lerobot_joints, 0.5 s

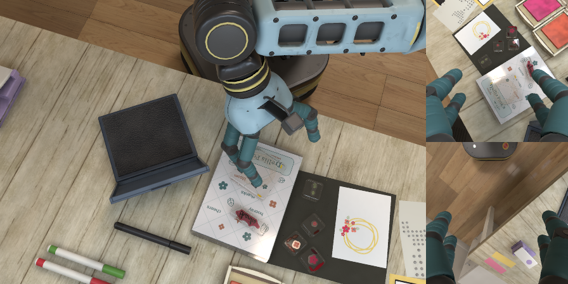R joints 105 7 -86 87 104 -96 -8, 408 54 253, 0 0 -100, 0 100 0, 112, tips 19 -66 131, 19 66 131, -19 66 131, -19 -66 131. L joints -54 79 53 121 -121 112 27, 314 529 149, -17 49 -86, 98 19 -9, 88, tips 19 52 131, 19 -52 131, -19 -52 131, -19 52 131. Torso joints 633. Camera 486 663 738, -15 -30 -94, -90 44 1
{"right_j1.pos": 104.9, "right_j2.pos": 7.0, "right_j3.pos": -85.9, "right_j4.pos": 87.4, "right_j5.pos": 104.5, "right_j6.pos": -96.4, "right_j7.pos": -8.3, "right_grip.pos": 100, "right_thumb_x.pos": 18.6, "right_thumb_y.pos": -65.8, "right_thumb_z.pos": 131.2, "right_index_x.pos": 18.6, "right_index_y.pos": 65.7, "right_index_z.pos": 131.2, "right_middle_x.pos": -18.6, "right_middle_y.pos": 65.7, "right_middle_z.pos": 131.2, "right_ring_x.pos": -18.6, "right_ring_y.pos": -65.7, "right_ring_z.pos": 131.2, "left_j1.pos": -54.0, "left_j2.pos": 79.4, "left_j3.pos": 53.3, "left_j4.pos": 121.1, "left_j5.pos": -120.6, "left_j6.pos": 112.0, "left_j7.pos": 26.7, "left_grip.pos": 79, "left_thumb_x.pos": 18.6, "left_thumb_y.pos": 52.0, "left_thumb_z.pos": 131.2, "left_index_x.pos": 18.6, "left_index_y.pos": -52.1, "left_index_z.pos": 131.1, "left_middle_x.pos": -18.6, "left_middle_y.pos": -52.1, "left_middle_z.pos": 131.1, "left_ring_x.pos": -18.6, "left_ring_y.pos": 52.1, "left_ring_z.pos": 131.2, "t1.pos": 632.7}

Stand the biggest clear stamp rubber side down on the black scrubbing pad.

{"right_j1.pos": 104.9, "right_j2.pos": 7.0, "right_j3.pos": -85.9, "right_j4.pos": 87.4, "right_j5.pos": 104.5, "right_j6.pos": -96.5, "right_j7.pos": -8.3, "right_grip.pos": 100, "right_thumb_x.pos": 18.6, "right_thumb_y.pos": -65.8, "right_thumb_z.pos": 131.2, "right_index_x.pos": 18.6, "right_index_y.pos": 65.7, "right_index_z.pos": 131.2, "right_middle_x.pos": -18.6, "right_middle_y.pos": 65.7, "right_middle_z.pos": 131.2, "right_ring_x.pos": -18.6, "right_ring_y.pos": -65.7, "right_ring_z.pos": 131.2, "left_j1.pos": -50.2, "left_j2.pos": 84.2, "left_j3.pos": 40.0, "left_j4.pos": 114.5, "left_j5.pos": -121.0, "left_j6.pos": 108.1, "left_j7.pos": 47.0, "left_grip.pos": 79, "left_thumb_x.pos": 18.6, "left_thumb_y.pos": 52.2, "left_thumb_z.pos": 131.2, "left_index_x.pos": 18.6, "left_index_y.pos": -52.3, "left_index_z.pos": 130.7, "left_middle_x.pos": -18.6, "left_middle_y.pos": -52.3, "left_middle_z.pos": 130.7, "left_ring_x.pos": -18.6, "left_ring_y.pos": 52.3, "left_ring_z.pos": 130.8, "t1.pos": 632.6}
